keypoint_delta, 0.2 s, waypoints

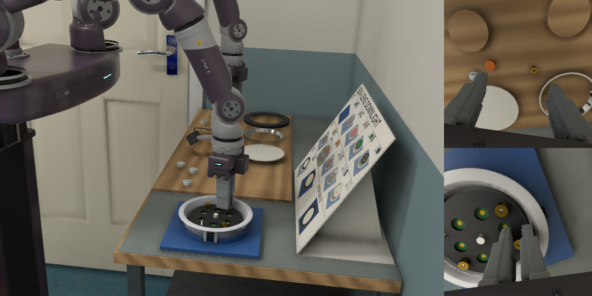R 25 503 979, 1 100 0, 37 0 93, 12. L 40 413 1446, 0 100 -1, 45 1 89, 72. Base. Camera 553, 1 36 93, 100 -4 0

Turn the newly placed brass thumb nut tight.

R499500500503500506500500495 L500500500500500500500500500 B500500500
